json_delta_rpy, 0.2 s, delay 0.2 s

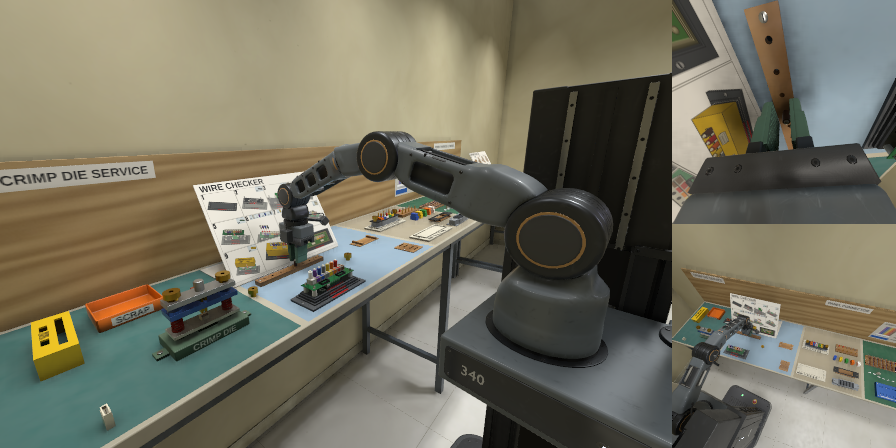R 105 -617 39, 0 -1 -100, -12 99 -1, 17. Base. Camera 572 111 366, -63 -74 -26, -76 65 -3

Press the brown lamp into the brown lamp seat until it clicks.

{"arm": {"position": {"x": -0.1, "y": 0.0, "z": -0.5}, "grip": 0.00}}
